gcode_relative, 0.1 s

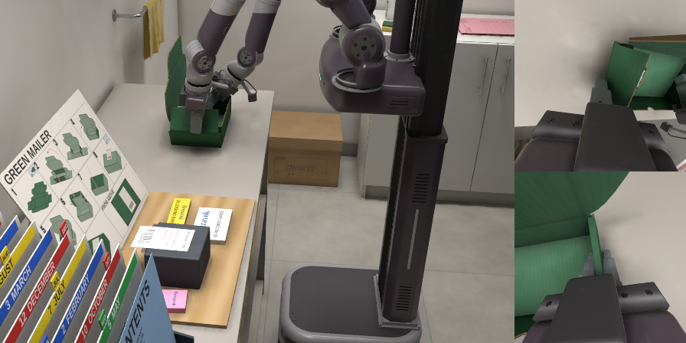R 491 -107 22, 62 -5 -78, -2 -100 5, 15. L 476 162 78, 10 -19 -98, -1 -98 19, 0. Base. Camera 205 1858 881, 5 -88 -48, -100 -7 2

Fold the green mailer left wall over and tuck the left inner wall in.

T1 G91 G1 X0.0 Y0.0 Z0.0 A0.0 B0.0 C0.0 S10.9
T2 G91 G1 X0.0 Y-1.3 Z-1.3 A-3.8 B0.0 C-0.2 S40.0
